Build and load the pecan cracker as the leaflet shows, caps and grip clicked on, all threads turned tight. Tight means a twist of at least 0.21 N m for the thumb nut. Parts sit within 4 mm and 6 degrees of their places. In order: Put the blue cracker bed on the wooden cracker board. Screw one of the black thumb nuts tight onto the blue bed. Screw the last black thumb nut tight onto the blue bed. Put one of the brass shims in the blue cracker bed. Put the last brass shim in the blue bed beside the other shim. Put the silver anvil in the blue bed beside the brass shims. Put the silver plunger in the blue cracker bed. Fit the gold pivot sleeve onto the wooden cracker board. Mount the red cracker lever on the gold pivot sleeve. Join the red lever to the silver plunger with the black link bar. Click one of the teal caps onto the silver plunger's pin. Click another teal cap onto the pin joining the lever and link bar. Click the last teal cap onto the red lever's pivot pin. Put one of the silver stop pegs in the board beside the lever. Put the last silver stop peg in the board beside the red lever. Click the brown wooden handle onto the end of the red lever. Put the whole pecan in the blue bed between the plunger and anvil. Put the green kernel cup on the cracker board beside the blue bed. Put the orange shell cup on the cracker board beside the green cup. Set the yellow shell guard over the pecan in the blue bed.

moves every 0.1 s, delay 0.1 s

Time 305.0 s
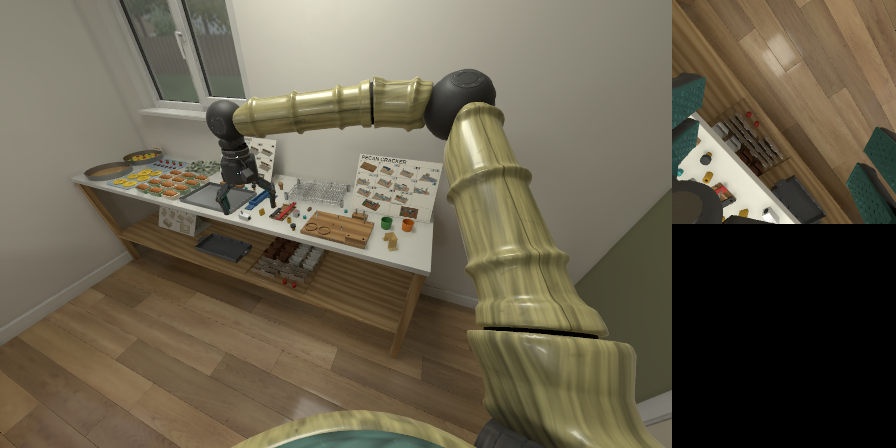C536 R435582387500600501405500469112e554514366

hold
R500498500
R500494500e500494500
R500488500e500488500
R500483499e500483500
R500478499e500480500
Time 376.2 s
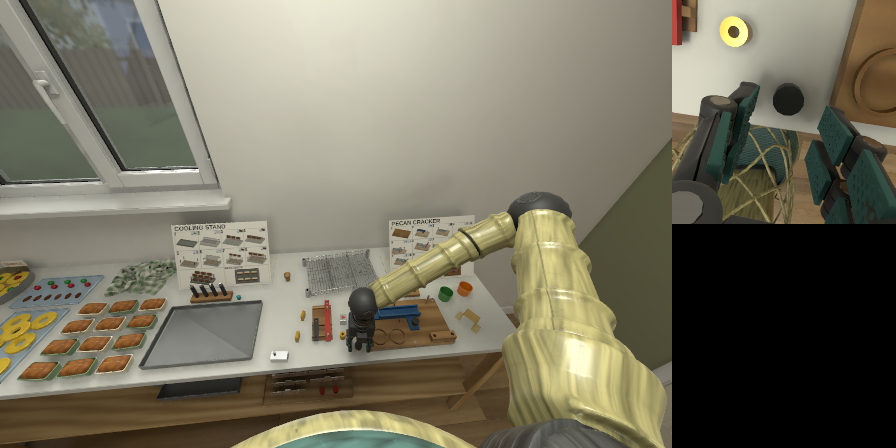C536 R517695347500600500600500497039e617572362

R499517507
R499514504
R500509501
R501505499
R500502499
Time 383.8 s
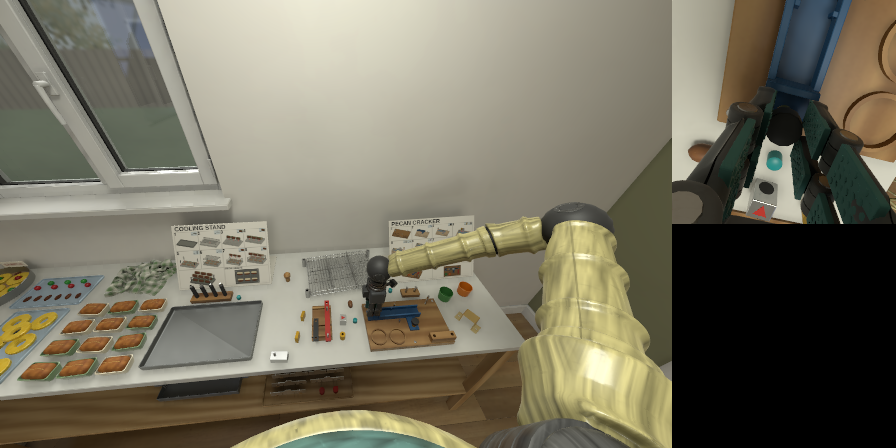C536 R533694379500600500507500400028e632573352

R500501500
hold
R500499499500493500500
R500499499500480500500
R499500500500467500500
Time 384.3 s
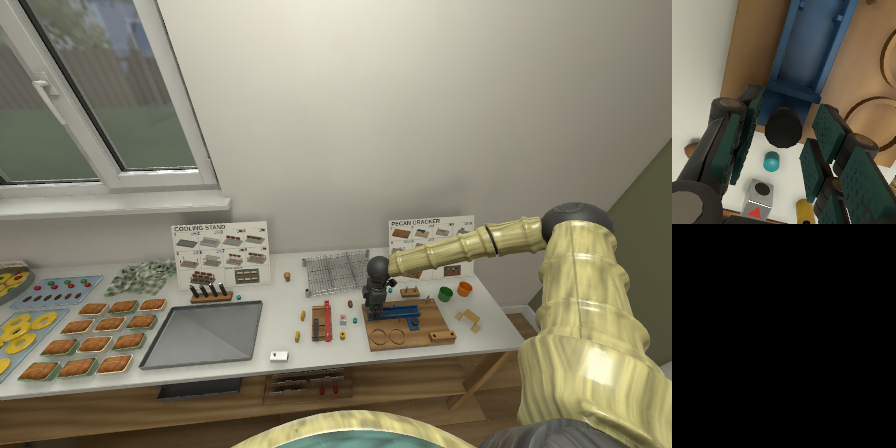C536 R533695379500600500516500401041e632573352

R499500500500457500500e497497502
R499499500500451500500
R500499499500449500500
R499498500501449500500
R499500499500450499500
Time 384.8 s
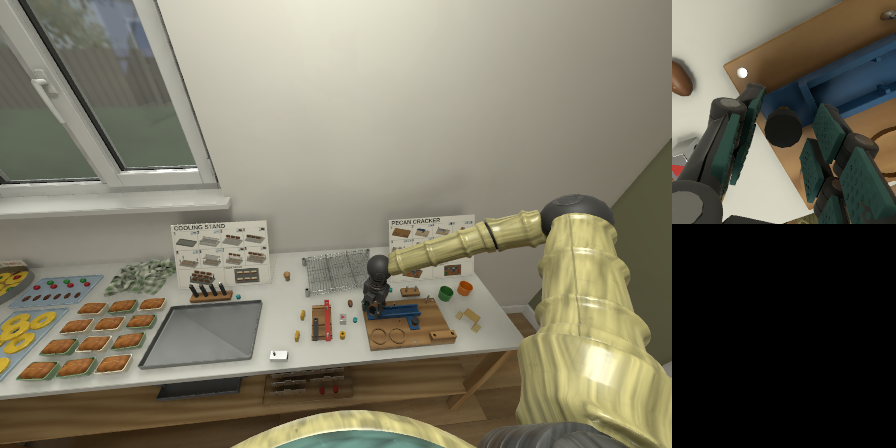C536 R533693379500600500585500448041e630568353

R499499500500450500500
R500500500500449500500e495494503
R500499500500449500500
R499499500500450500500
R499499500500450500500
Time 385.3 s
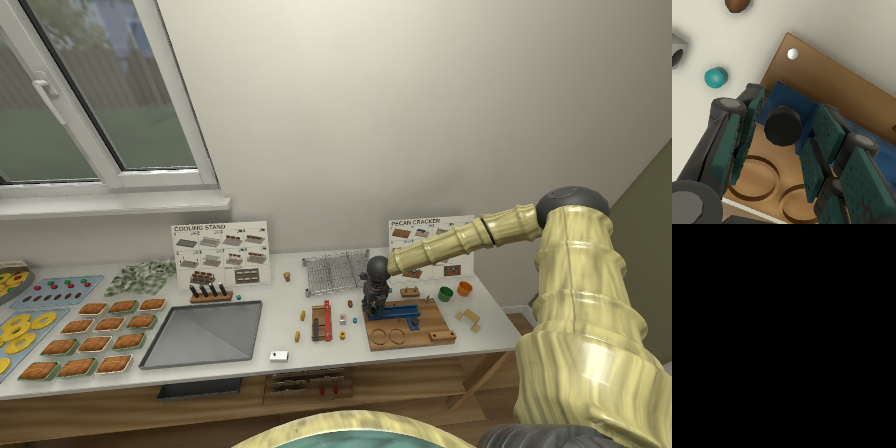C536 R533694379500600501587500549041e626563355

R499500499500450500500e495492503
R499499500500449500500
R500500500500449499500e493493504
R499499500500450500500
R499499500500450500500
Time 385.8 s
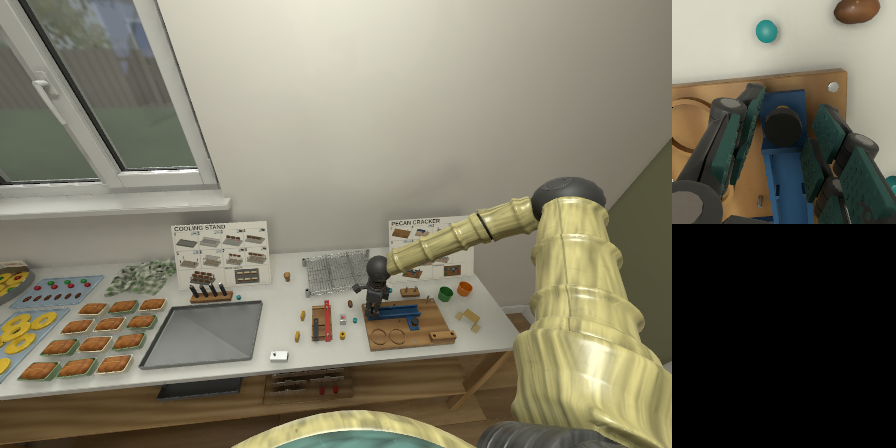C536 R533694379500600501509500600041e623559357

R499499500500449500500
R500500499500449500500e493493503
R500499500500450500500
R500499499500450499500
R499499500500449500500
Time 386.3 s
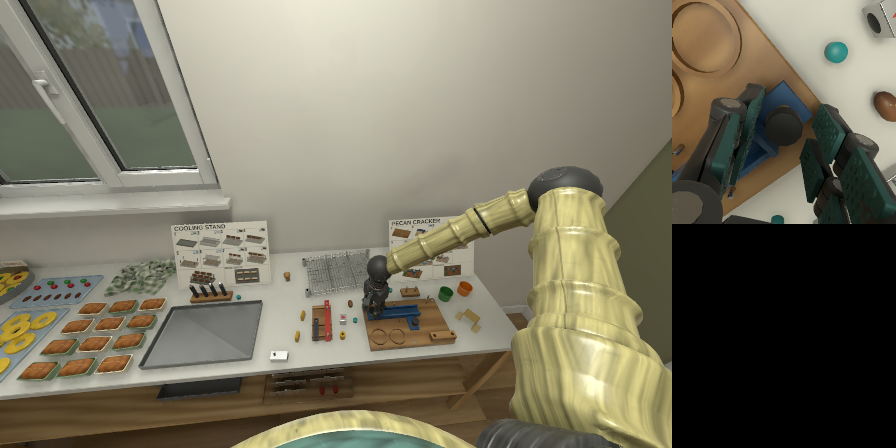C536 R533694379500600501430499572041e620554358

R499500500500449500500e493492503
R499499500500450500500
R499499500500450499500
R499499500500449499500
R499500499500449500500e491492503
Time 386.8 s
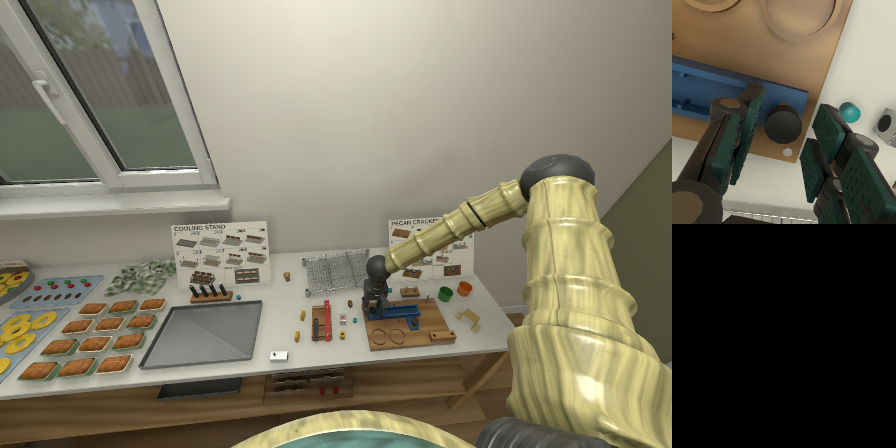C536 R533694379500600500404500473041e613548361

R499499500500450500500
R501499500500452500500
R500499500500459500500e493493502
R499500499500470500500
R499500500500484500500
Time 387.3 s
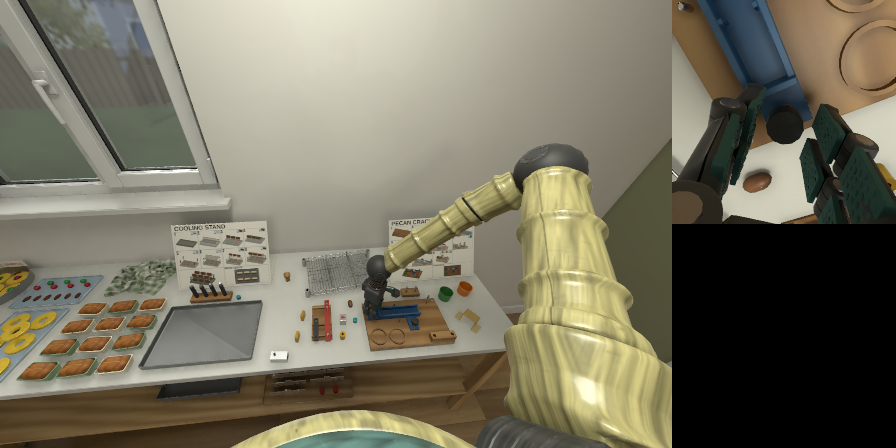C536 R533694379500600500449500414041e609544362

hold
hold
R499499500500500500476
hold
hold
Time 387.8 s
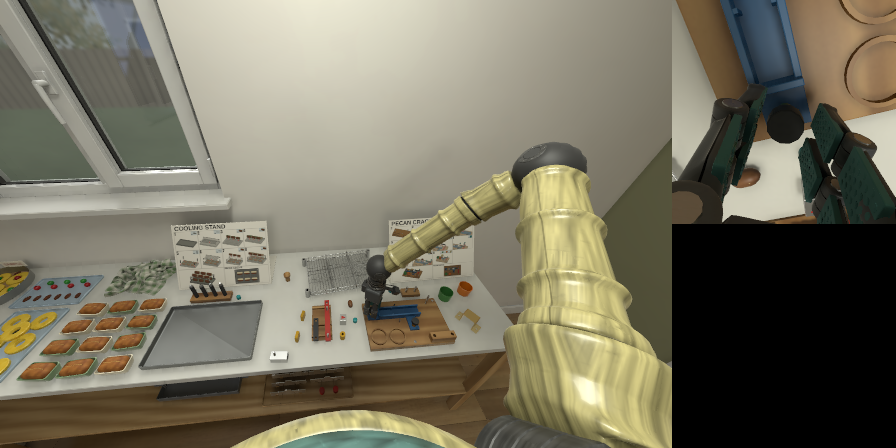C536 R533693379500600500457500410026e608543363

R500500500
R500500500500505500500
R500500500500517500500
R500500500500529500500e507506498
R500500500500541500500
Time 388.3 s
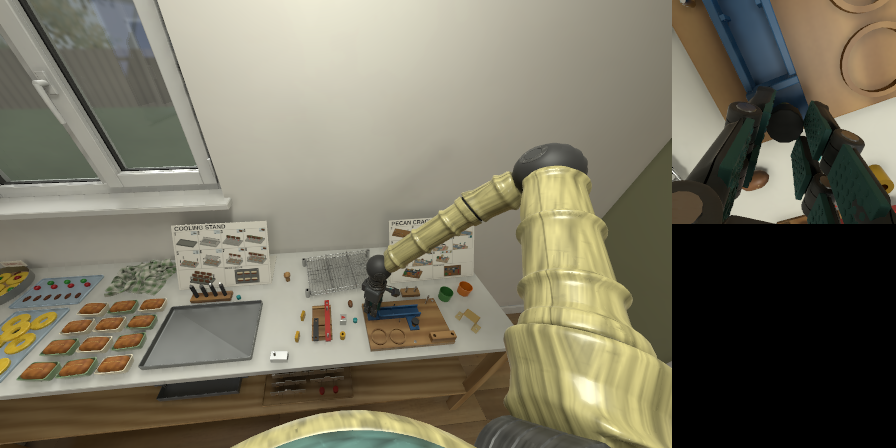C536 R533694379500600500436500423026e610545362

R500500499500548500500e509510497
R500500499500550500500
R500500499500551500500e511511496
R499500499500551500500
R499500499500550500500
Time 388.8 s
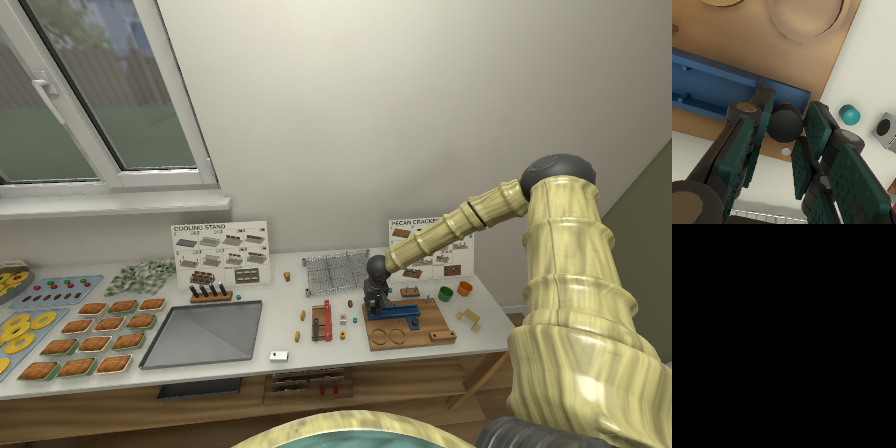C536 R533693379500600501400500507026e615550360

R498500499500550500500e509510497
R498500499500551500500
R498500499500551500500
R498500499500551501500
R497500499500550501500e509511496
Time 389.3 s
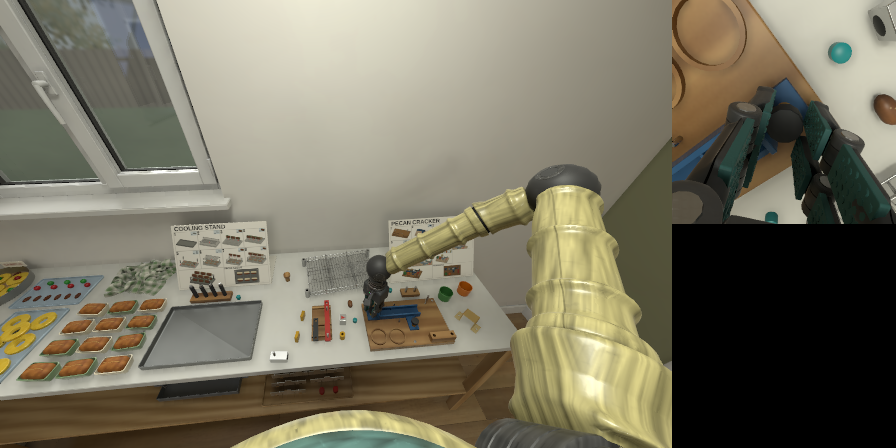C536 R533694379500600501449500586026e620554359

R497500500500550501500
R497500500500551501500
R497500500500551501500e508511496
R497500501500551501500
R497500501501551501500
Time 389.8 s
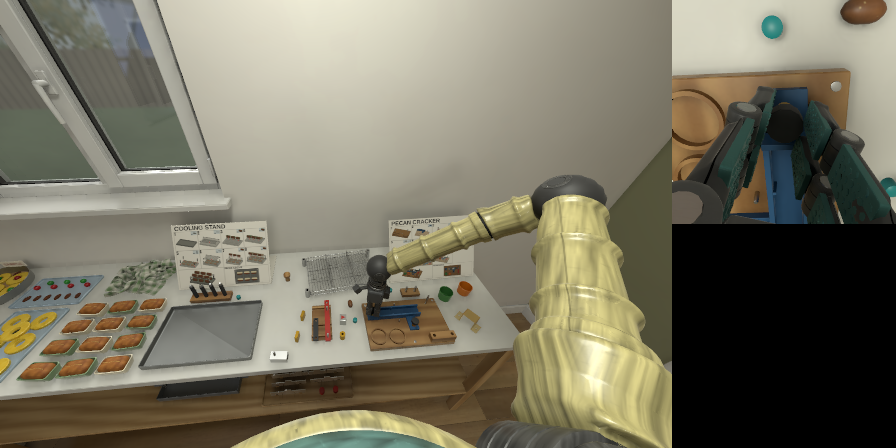C536 R534693379501600500542500591026e624560357

R497500502501550501500e508510496
R497500502501550501500
R497500502501551500500
R497500503501551500500
R498500503501551500500e507509496
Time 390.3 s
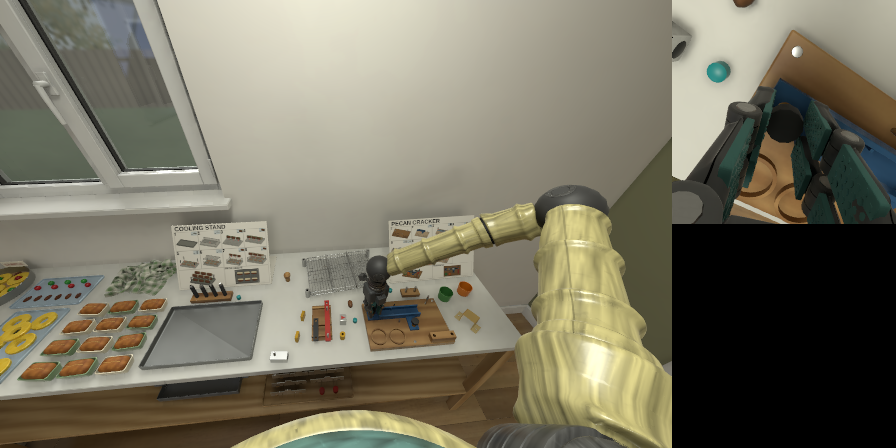C536 R533694379501600500596499527025e626564356

R498500503501551500500
R499500503501551500500
R499500503501550500500e506510496
R499500503501550500500
R500500502501551500500
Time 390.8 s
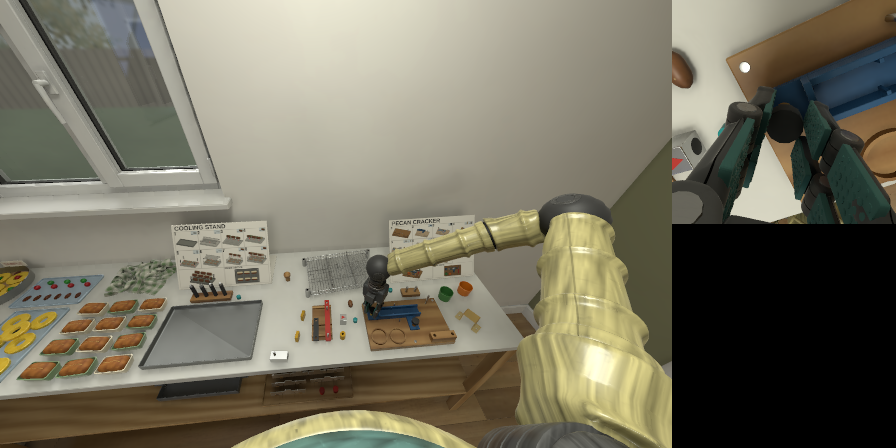C536 R533693379500600499577500436025e630568354

R500500502501550499500
R500500502501543499500
R500500502501535500500
R501500501501521500500
hold
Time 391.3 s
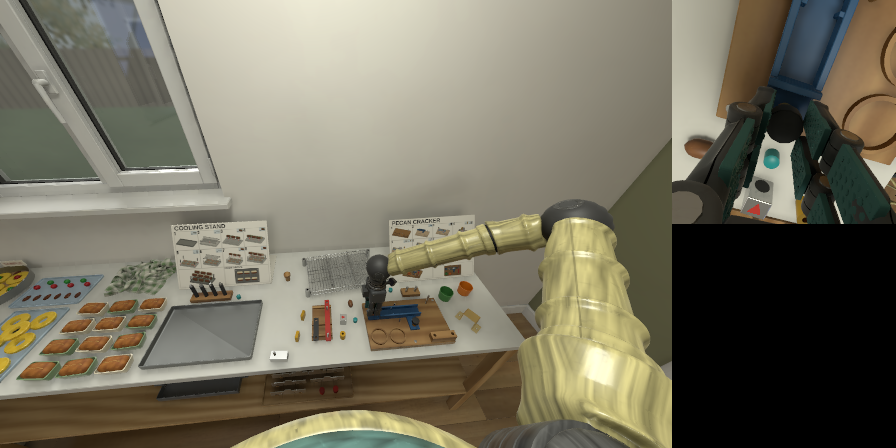C536 R533693379500600500509500400025e631571352

hold
R501500501501500499516
hold
R500500501500499500500
hold
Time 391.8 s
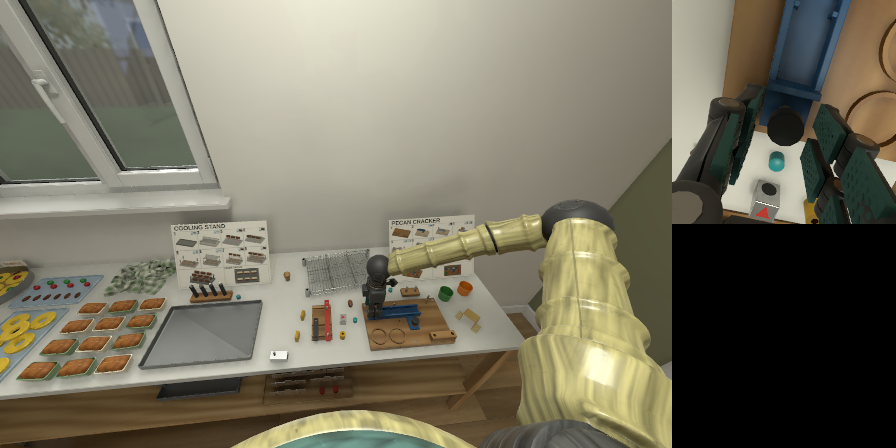C536 R533693379500600500506500400041e631571352

R499499499500498500500
R499499499500488500500e500500500
R499500500500475500500
R499500500500462500500
R499499500500453500500
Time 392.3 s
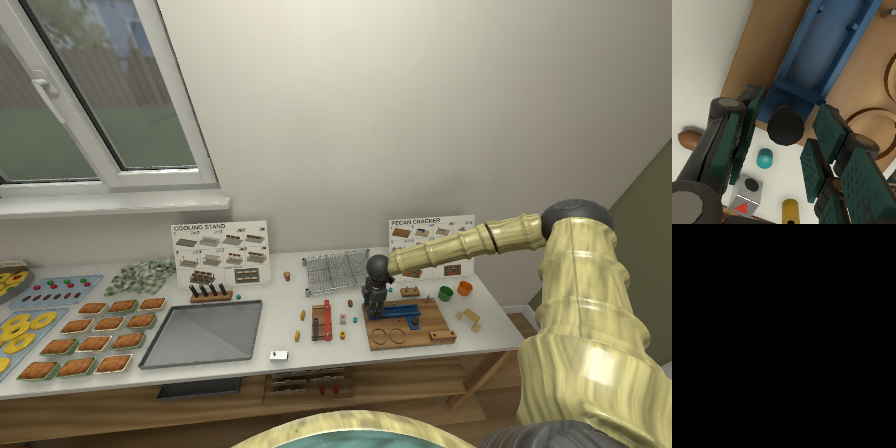C536 R533693379500600500532500405041e631571352

R500499499501450500500e497493502
R500499499501450500500
R500500499500450500500e495495503
R499500500500449500500
R499500500500449500500
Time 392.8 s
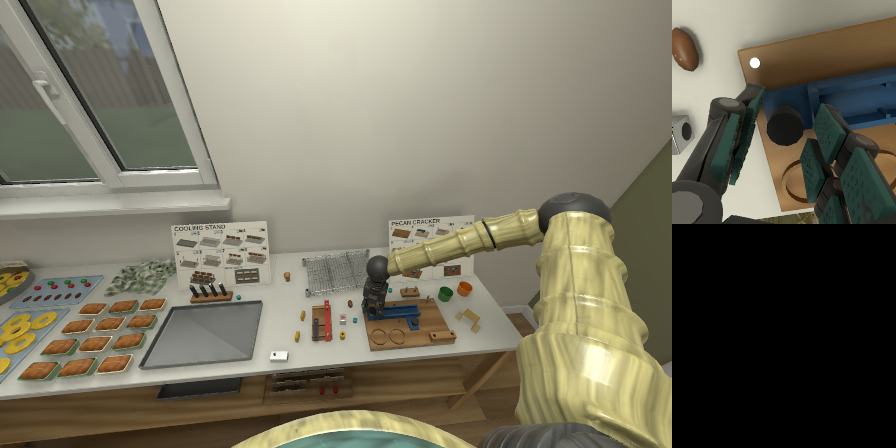C536 R533694379500600501596500471041e629567354

R500499500500450499500
R499499500500450500500e495493503
R499499500500449500500
R500500499500449500500
R500500500500450500500
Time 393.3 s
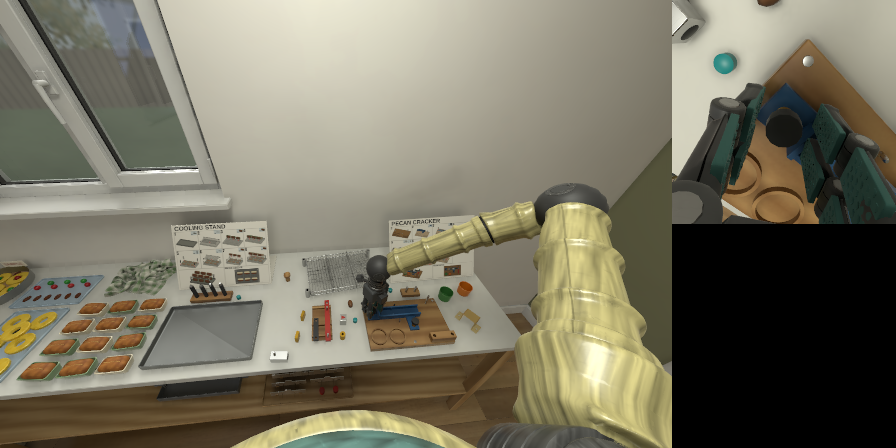C536 R533694379500600501578500563041e626563356

R499500500500450500500e495492503
R499499499500450500500
R499499499500449499500
R500499500500449499500e492492504
R499500500500449500500
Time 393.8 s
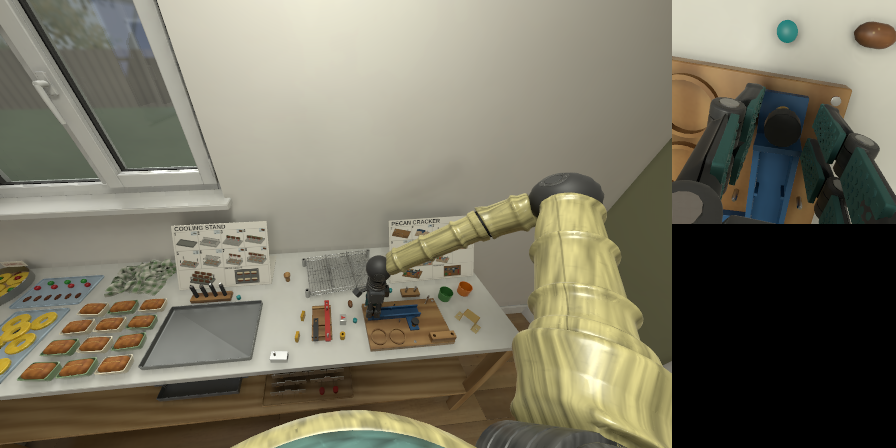C536 R533694379500600501483500599041e621557358

R499500500500450500500
R500499500500450500500
R500499500500450500500e492491503
R499499500500450500500
R499500499500449499500e491492504
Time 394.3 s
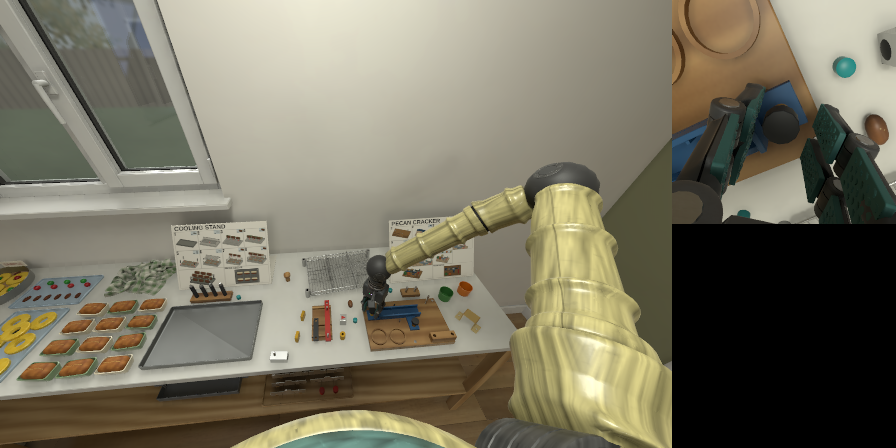C536 R533694379500600501414499551041e618553359

R499500499500449499500
R500500500500449500500
R500499500500450500500
R499499499500450500500e491492503
R499499500500450500500
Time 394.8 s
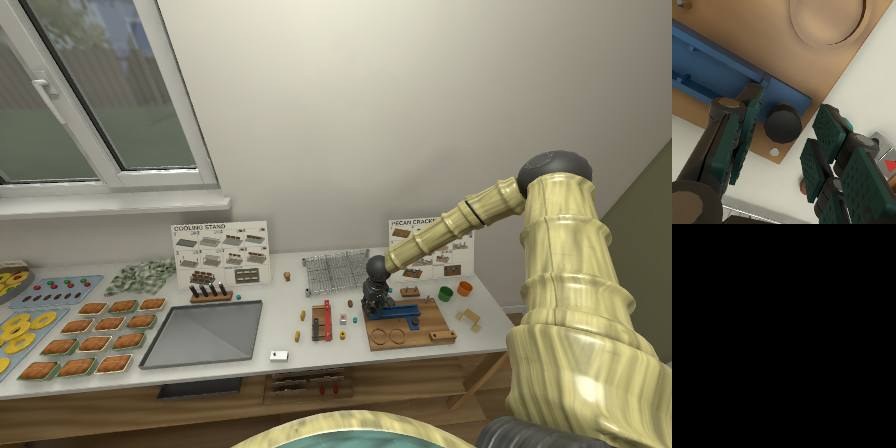C536 R533694379500600501409500458041e612547361

R499500500500454500500
R499500500500462499500
R500500499500475499500
R500499500500490500500
R500499500
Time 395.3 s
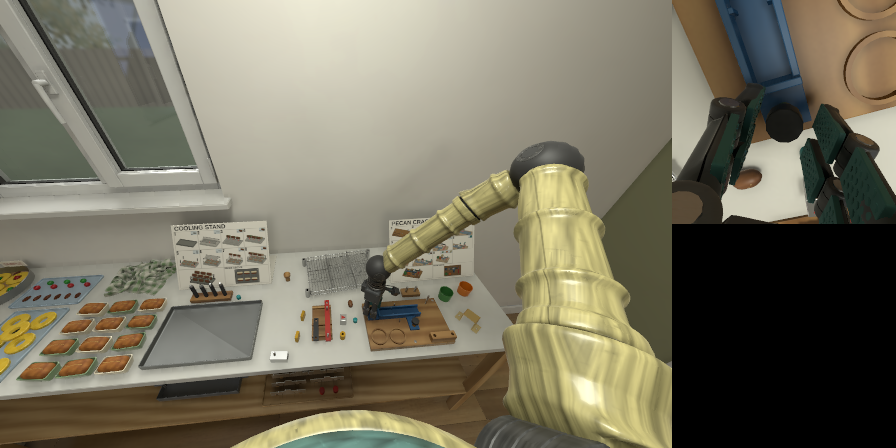C536 R533694379500600500455500410041e608543363

R500500500500500500475
hold
hold
hold
hold
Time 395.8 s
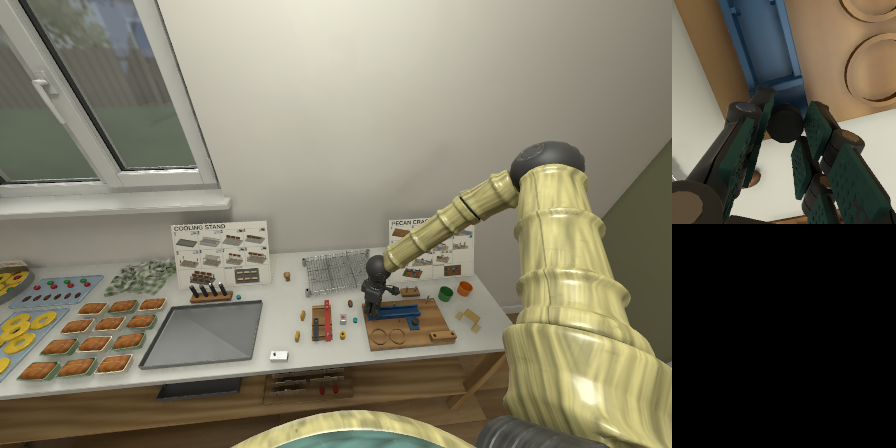C536 R533694379500600500456500410026e608543363

R499499499500509500500e504503499
R499499499500522500500
R499499499500534500500
R499499499500544500500e510509497
R499499499500550500500
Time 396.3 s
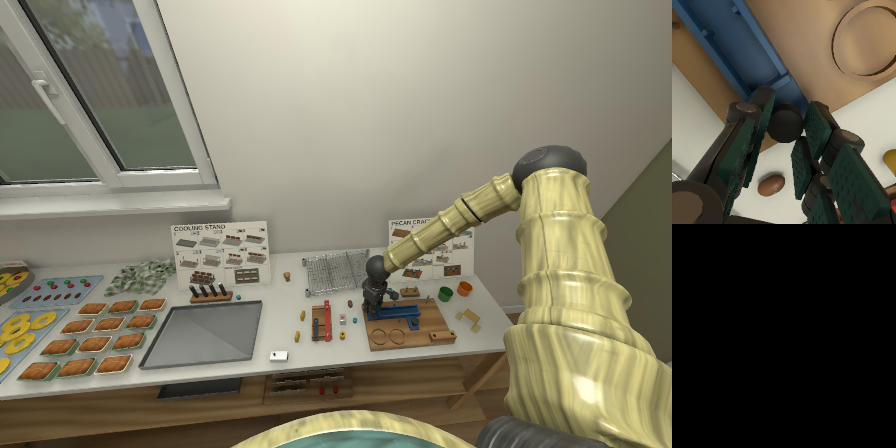C536 R533694379500600500419500441026e611546362

R499499499500551500500
R498499498500551500500e511510496
R498499498500551500500
R497499498500551500500
R497499498500552500500e509510497
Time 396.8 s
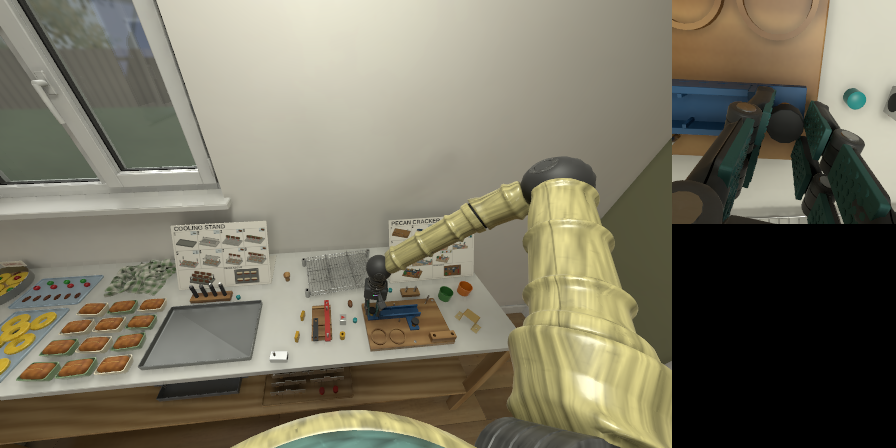C536 R533694379500600501405500532026e615551360

R496499498500552501500
R496499499500551501500
R496499499500551501500
R496499499500551501500e511512495
R495499500500551501500
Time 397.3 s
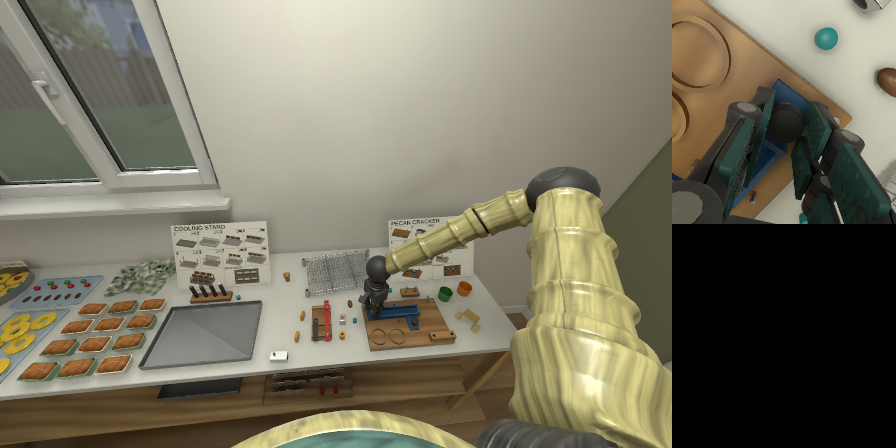C536 R534694379501600500473500596026e620556358

R495499500501551501500
R495499501501551501500
R495499501501551502500e509511495
R495499501501551502500e511512494
R496499502501551501500e507512496
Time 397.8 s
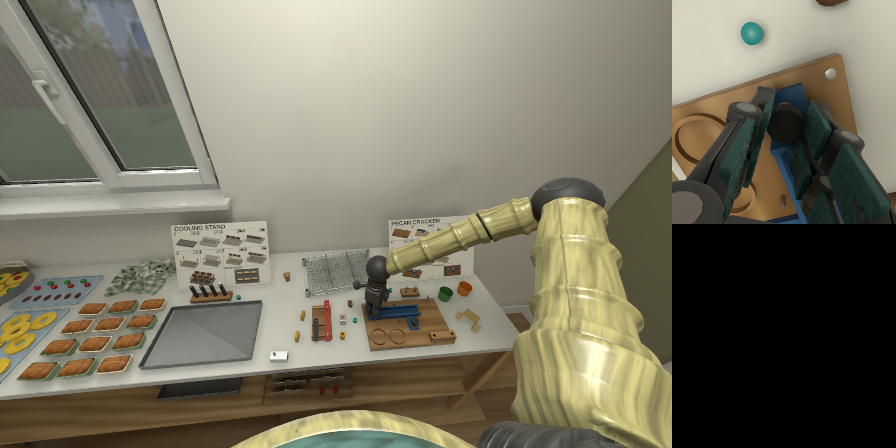C536 R533694379501600500556500583026e623560357

R496499502501551501500e507509496
R496499503502551501500e507508496
R496499503502551500500e506508497
R497499503501551500500e505509497
R497499503501551500500
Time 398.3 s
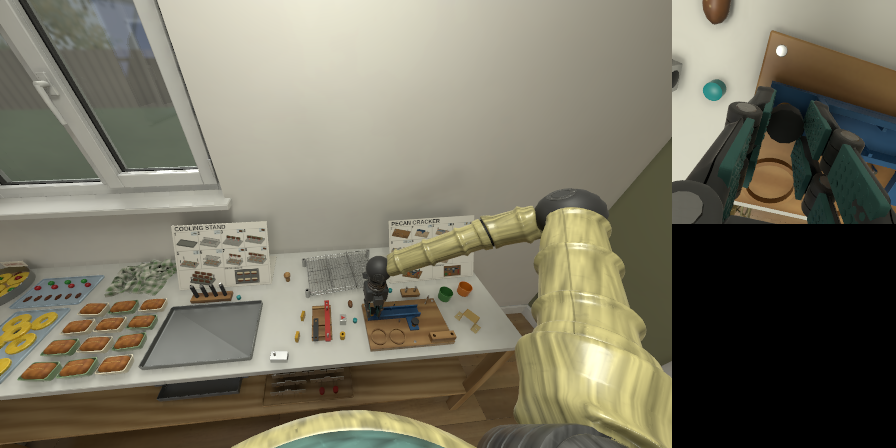C536 R533694379500600500600500501026e627566355

R497499503501552500500
R498499503501552500500
R498499503501551500500e504509497
R498499502501551499500
R499499502501548499500
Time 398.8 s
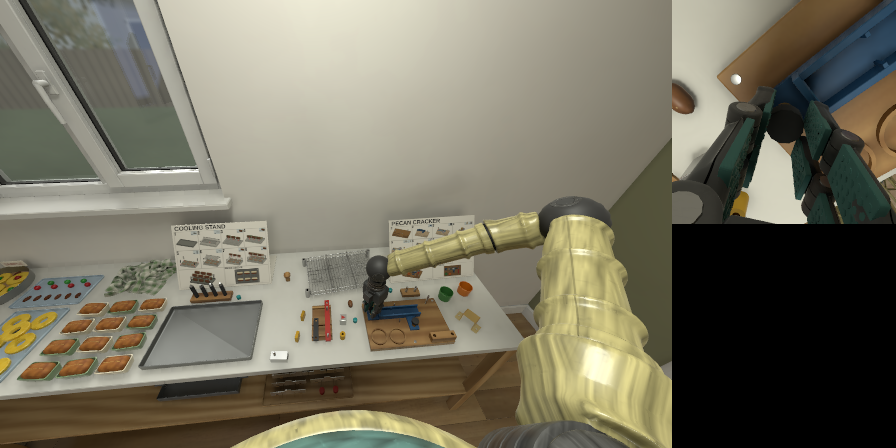C536 R532694379500600500549500413025e630571353

R499499502501541500500
R499499502501530500500
R499499501501515500500
hold
hold
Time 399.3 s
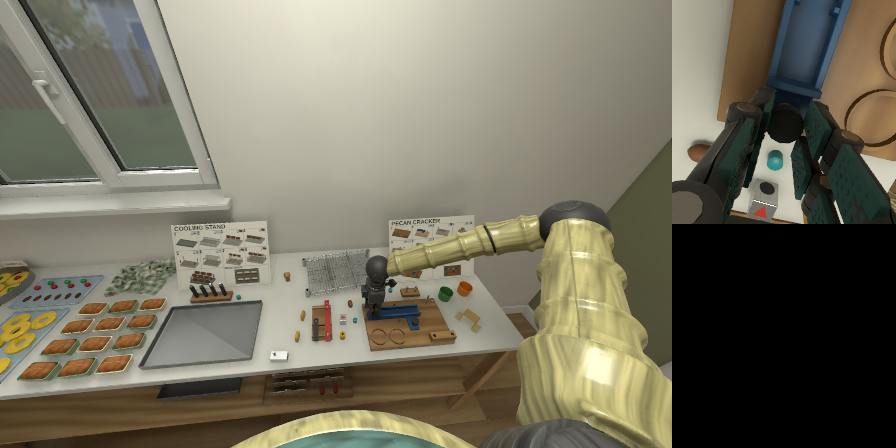C536 R532694379500600500507500400025e631572352

R499499501501500500515
hold
hold
R500500500500500500500
hold
R500500499500489500500e501503499
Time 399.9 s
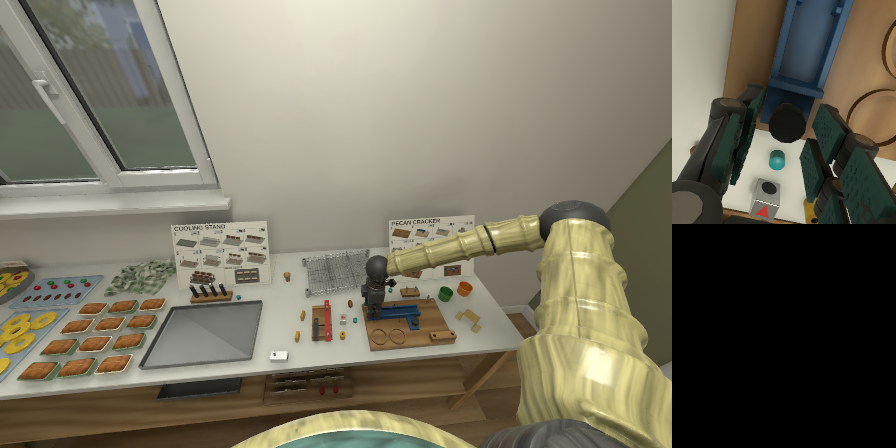C536 R532694379500600500507500400041e631572352

R499499499500475500500
R499499499500463500500
R499500500500455500500
R499500500500451500500
R500499500500450500500
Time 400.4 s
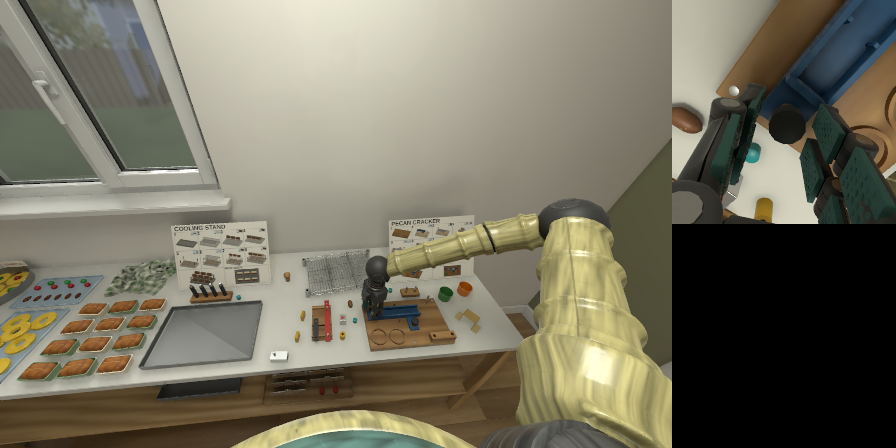C536 R532694379500600501556500417041e630570353

R500499500500449500500e497493502
R500500499500449500500
R499499499500450500500
R499499500500450500500
R499500500500449500500e495494503
